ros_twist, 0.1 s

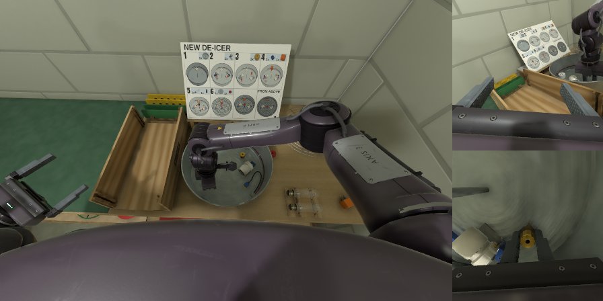R 359 76 27, 0 0 -100, -99 -17 0, 24. L 284 435 268, 82 -57 -7, -56 -75 -35, 110. Base. Camera 121 6 683, 51 1 -86, 3 -100 0

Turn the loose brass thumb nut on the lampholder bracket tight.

right_twist: {linear: {x: 0.000, y: 0.000, z: 0.000}, angular: {x: 0.03, y: -0.01, z: -2.05}}
right_gripper: {position: 0.018}
left_twist: {linear: {x: 0.000, y: 0.000, z: 0.000}, angular: {x: 0.00, y: 0.00, z: 0.00}}
left_gripper: {position: 0.110}
cmd_vel: {linear: {x: 0.000, y: 0.000}, angular: {z: 0.00}}
